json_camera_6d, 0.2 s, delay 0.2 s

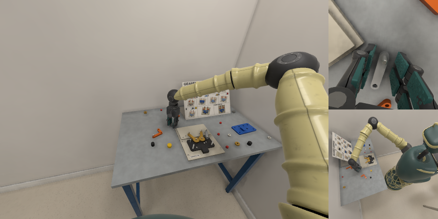R 61 106 824, 0 82 57, -79 -35 50, 36. Base. Camera 576, 0 -82 -57
{"arm": {"position": [0.061, 0.106, 0.824], "rotation": [-0.609, 0.450, -0.654, -0.794, -0.347, 0.500], "gripper": 0.036}, "base": [0.000, 0.000, 0.000]}

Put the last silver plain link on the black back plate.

{"arm": {"position": [0.061, 0.107, 0.824], "rotation": [-0.609, 0.449, -0.654, -0.793, -0.348, 0.499], "gripper": 0.000}, "base": [0.000, 0.000, 0.000]}
